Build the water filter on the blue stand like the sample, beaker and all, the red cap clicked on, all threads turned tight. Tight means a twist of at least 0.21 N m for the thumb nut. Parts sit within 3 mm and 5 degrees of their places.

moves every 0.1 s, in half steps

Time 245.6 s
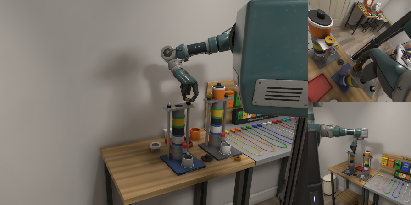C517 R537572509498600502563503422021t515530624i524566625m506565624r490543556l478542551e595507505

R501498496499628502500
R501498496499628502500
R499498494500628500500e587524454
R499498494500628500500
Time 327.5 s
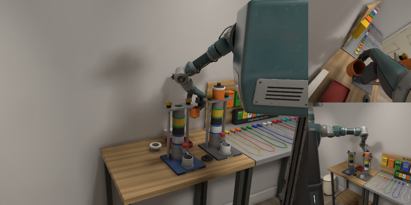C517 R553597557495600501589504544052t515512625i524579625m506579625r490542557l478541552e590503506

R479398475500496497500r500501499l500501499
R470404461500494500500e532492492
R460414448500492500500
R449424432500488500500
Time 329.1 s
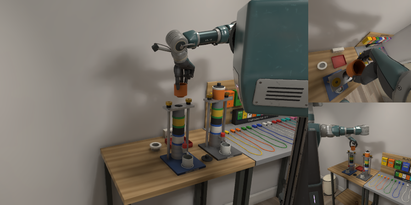C517 R528557507496600500544502590052t515512625i524579626m506579625r490542556l478542551e598499504

R491532475
R493530479
R497528485
R499516492
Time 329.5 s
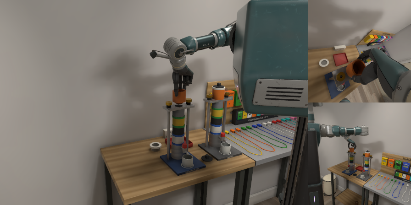C517 R526563504497600500544502590052t515512625i524579626m506579625r490542556l478542551e593500505

hold
hold
R501500498
R500502497
R500508497
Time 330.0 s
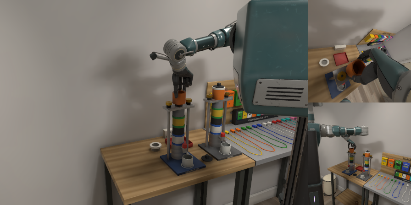C517 R526564504497600500544502590052t515512625i524579626m506579625r490542556l478542551e593501505

R501514496
R502518497
R501516498
R501510498
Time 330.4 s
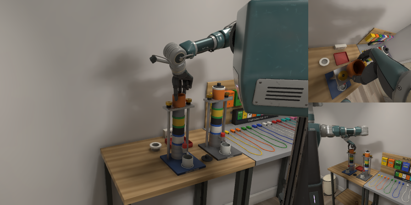C517 R526568504497600500544502590052t515512625i524579626m506579625r490542556l478542551e592501506

hold
hold
R501500498t501514498i499492499m500494499
R500498497t499500500i500499500m500499500
Rt500499500i500501500m500501500
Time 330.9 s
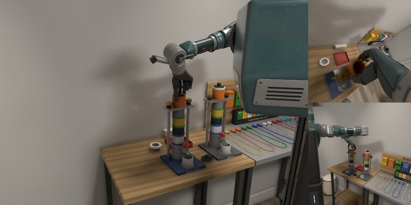C517 R526568504497600499544502590054t515510624i524580626m506580626r490542556l478542551e592501506

R501498496t500499500i500502500m500502500
Rt500499500i500503500m500502500
R502496497t500498500i500503500m500503500
R501480498t500493500i500508500m500508500r500500503l501498502
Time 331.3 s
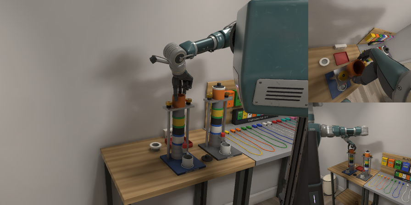C517 R526567504497600499544502590059t515509625i524583626m506583626r490542556l478542551e592501506

R501464498t500490500i500511500m500511500r500499504l500499503
R498456499t500492500r500497504l501498506
R492464501500502500500t500496500r500498505l500499504
R469478514500504500500i499501500r500500504
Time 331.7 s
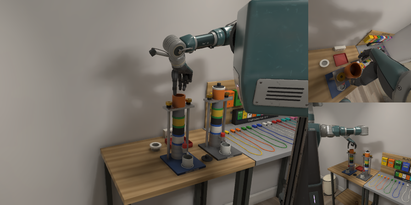C517 R525560504497600500544502590078t515500625i524593626m506593626r490540562l478540557e593500505

R446492526500508500500r500500504l500500502
R428500537500510500500
R422502541500514500500r500500502l500500502
R436502533500518500500
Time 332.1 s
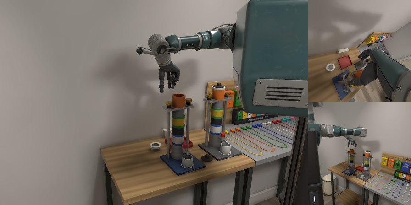C517 R511560512497600499552502586078t515500625i523593626m506593626r490540565l478540559e581505508

R456502524502522501500
R477500523502526501500l501499501e463506504
R486498530502528501500e473500502
R489496547502526501500e476498501
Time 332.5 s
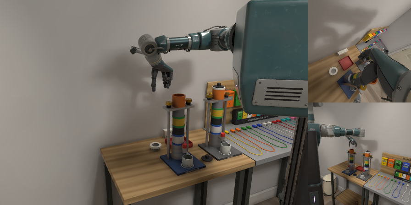C517 R505560518496600499566503575078t515500625i523593626m506593626r490540566l479539560e572507509

R487500559500524500500
R488512554500518500500
R490532538500512500500
R494560518502506501500
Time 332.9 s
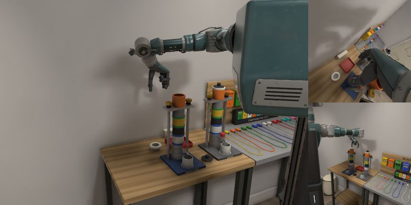C517 R503564529497600499574503567078t515500625i523593626m506593626r490540566l479539560e568508509

R496586505
R497610495
R496624492
R496630492
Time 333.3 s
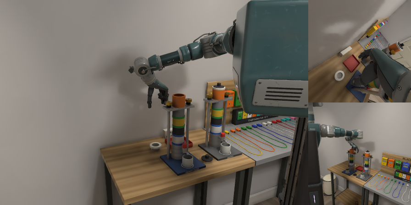C517 R501587529496600499575503566078t515500625i523593626m506593626r490540566l479539560e563513508

R496630492
R497628490
R497626490e452550483
R498616493e452548480
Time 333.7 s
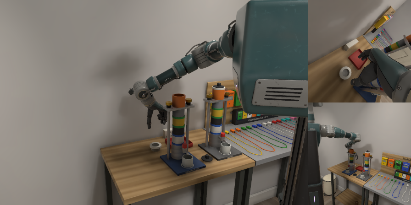C517 R500614527497600499575503566078t515500625i523593626m506593626r490540566l479539560e555523505

R497604495
R499584494
R501566493
R501546496
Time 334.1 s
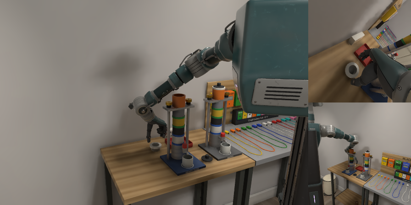C517 R499630527496600499575504566078t515500625i523593626m506593626r490540566l479539560e548532501

R500534497
R501516498
hold
hold
R505506494
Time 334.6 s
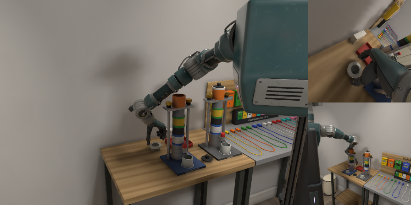C517 R498633527495600499575504566078t515500625i523593626m506593626r490540566l479539560e546534500

hold
Re493502499
Re486488502
R503504492e476478501
R500496497e473472502
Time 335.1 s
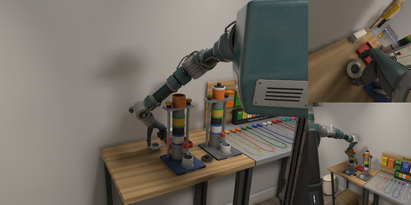C517 R499634527496600499575504566078t515500625i523593626m506593626r490540566l479539560e544532500

Re472470501
Re468474498
Re468474495
Re469476494
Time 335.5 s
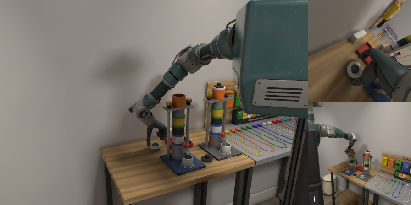C517 R499634527496600499575504566078t515500625i523593626m506593626r490540566l479539560e539526500

Re468478492
R500496500e466480491
Re463480489
Re463476486
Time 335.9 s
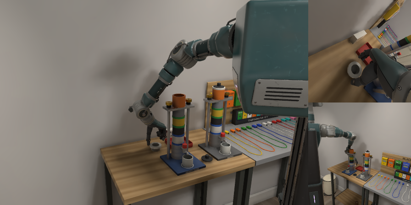C517 R499634527496600498575504566078t515500625i523593626m506593626r490540566l479539560e532521499

Re460480483
R501496498
Re483496492
hold
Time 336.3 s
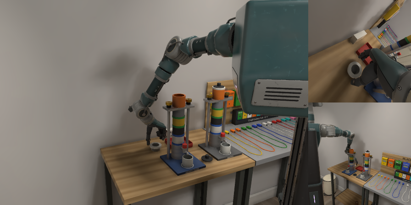C517 R499634527496600498575504566078t515500625i523593626m506593626r490540566l479539560e527517497

hold
hold
R504512495e504520498
R505524491501500498500e508534496
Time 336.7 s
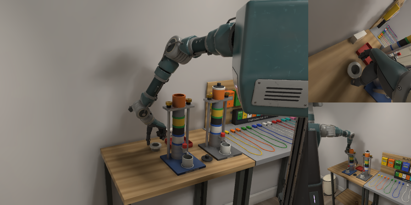C517 R499634527496600498575504566078t515500625i523593626m506593626r490540566l479539560e527518496

R506530492e509542495
R504528495e508540493
R501518498
hold
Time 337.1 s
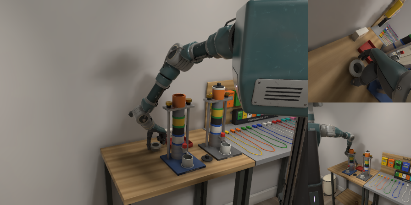C517 R499640526498600499575503566078t515500625i523593626m506593626r490540566l479539560e528525495

hold
hold
hold
Rt500504500i500496500m500495500
hold
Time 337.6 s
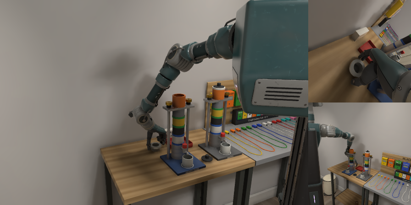C517 R499640526497600499575503566074t515502625i523591626m506591626r490540566l479539560e528525495

Rt500504500
Rt500504500i500496500m500495500
Rt500504500m500495500
Rt500504500i500496500m500495500
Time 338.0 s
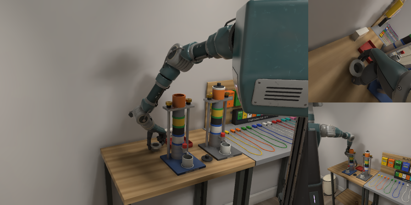C517 R499640526497600499575503566064t515506625i523587626m506585626r490540566l479539560e528525495

Rt500504500i500496500m500495500
Rt500504500i500496500m500495500
Rt500504500i500496500m500495500
Rt500499500i500496500m500499500
Ri500496500
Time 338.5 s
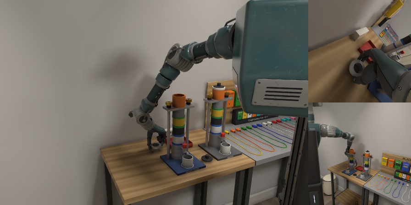C517 R499640526497600499575503566058t515508625i523581626m506581626r490540566l479539560e528525495

Ri500499500
Rt500509500i500498500m500495499l500500499
Rt501517499i500495499m500492498r500500497l500500498
Rt501523498i499491499m500489498l501500497
hold
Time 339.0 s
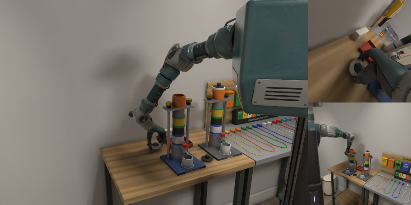C517 R499640526497600499575503566055t515510625i524580625m506580625r491540563l479539557e528525495

R502492497t501522497i499489499m500488497r500500497l501501497
R502482497t501521497
R504468498r499500497l500500498e523486516
R504452498r499500497l500500498e537480524
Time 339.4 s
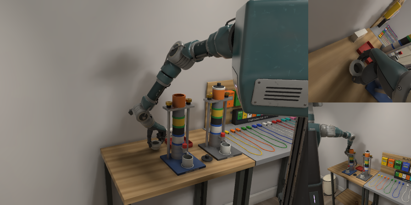C517 R499636526497600499575503566054t515510625i524580625m506579625r490540560l479539555e530522497

R502436497e549472528
R500418497r500501497l500501498e558468530
R501400496e569470532
R501382498
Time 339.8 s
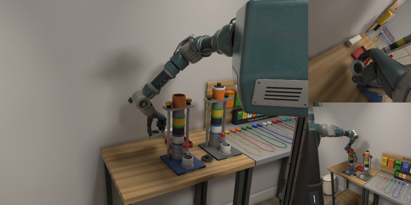C517 R499618526497600499575503566054t515510625i524580625m506579625r490541557l479540552e542516503

R501372498i499490499r500501499l500501499
R500370497
R502372494500498500500
R506374492500494500500r500501499l500501499
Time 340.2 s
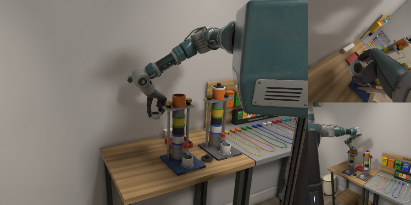C517 R500592526496600500574503567054t515510625i524580626m506579625r490542557l478541552e554507508

R517378488500484500500
R529380479498470499500
R540384468498460499500
R545390459500458500500
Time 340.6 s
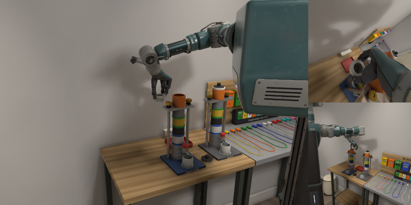C517 R506568522496600499558503581054t515510625i524580626m506579625r490542556l478542551e571502509

R547406453500462500500
R545426449501468498500
R549452444500470497500
R557474441500468497500
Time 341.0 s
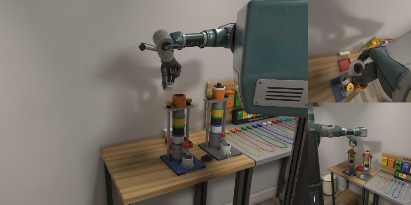C517 R516555512496600500538501592054t515510625i524580626m506579625r490542556l478542551e586504507

R562492444498466499500
R560500450500470500500e581532472
R544508463500478500500
R523516477500488500500
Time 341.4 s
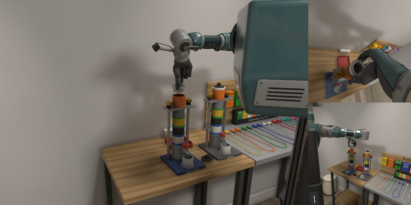C517 R526555504496600500520501598054t515510625i524580626m506579625r490542556l478542551e601510502

R509516489498494499500
hold
R500502497
hold
hold
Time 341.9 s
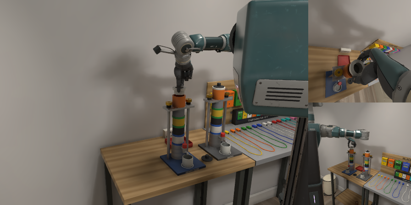C517 R526557503497600499519501598054t515510625i524580626m506579625r490542556l478542551e602510502

R501500498
R500504500
R500512500
R501518498
R500520497
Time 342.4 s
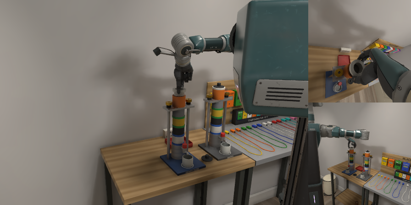C517 R526560504497600499519501598054t515510625i524580626m506579625r490542556l478542551e603510502

R500522497
R500520497
R501518498
R501510498
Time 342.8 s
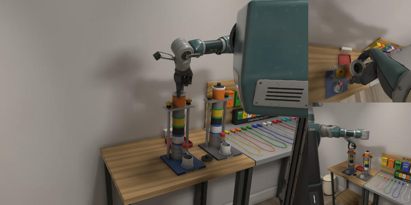C517 R526564504497600499519501598054t515510625i524580626m506579625r490542556l478542551e602509502

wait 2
R500500497t500511499i499495499m500494499
Rt500499500i500499500m500499500
Ri500501500m500501500
Rt500499500i500502500m500502500
Rt500499500i500503500m500503500
R500496497t500498500i500503500m500503500
